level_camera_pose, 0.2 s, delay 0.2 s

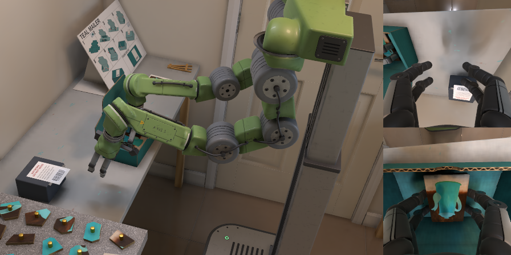R -144 1114 1361, -9 100 3, -30 0 -95, 71, tips 19 -43 146, 18 44 147, -18 43 147, -18 -44 147. L -208 1011 1113, -26 94 22, -30 14 -94, 59, tips 19 37 147, 18 -38 147, -18 -37 147, -18 38 146. Base. Camera 1135, 5 61 79, 100 -7 0
R464778590491600503470500405071t500500500i500500500m500500500r500500500 L448753528474594522470514406059t500500500i500500500m500500500r500500500 B500500500

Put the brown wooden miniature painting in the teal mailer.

R464779590490599503470500405073t500499500i500501500m500501500r500499500 Lt500499500i500501500m500500501
